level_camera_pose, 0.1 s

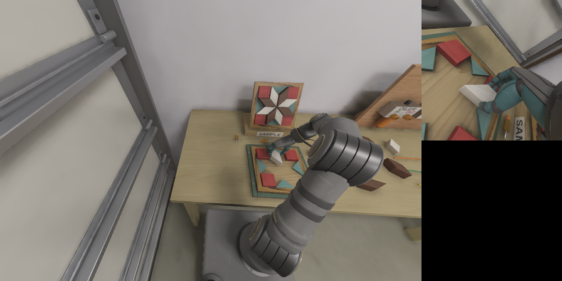R 304 546 380, 0 100 0, -100 0 6, 35, tips 12 14 104, 18 62 106, 3 63 106. Base. Camera 1459, 0 76 65, 100 0 0
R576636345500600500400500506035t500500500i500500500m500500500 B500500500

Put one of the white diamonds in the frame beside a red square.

R576639345500600500400500506020t501514497i499490498m500495499
